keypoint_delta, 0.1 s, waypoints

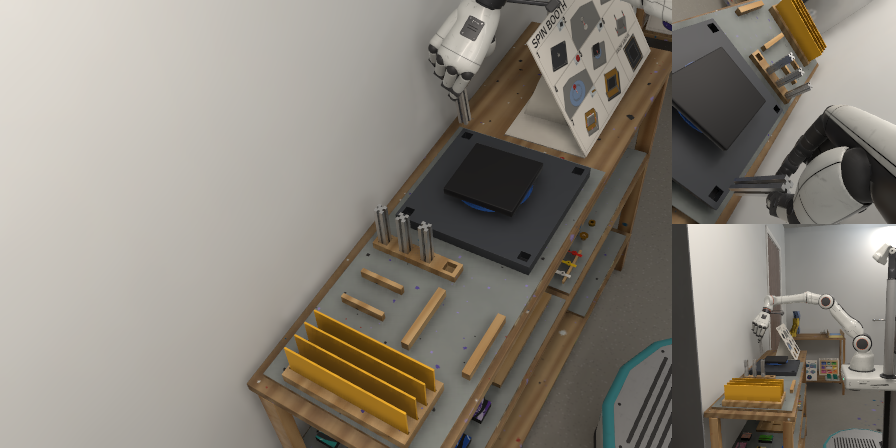R 116 964 1218, -18 93 32, -57 17 -81, 4, tips 21 49 176, 22 85 178, 10 64 89, -14 60 80, -31 60 72. Base. Camera 1159, -11 74 67, 99 15 0

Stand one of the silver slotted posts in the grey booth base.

R502515512498500498503499505t502515496i503485495m500500500r500500500l501500500 B500500500
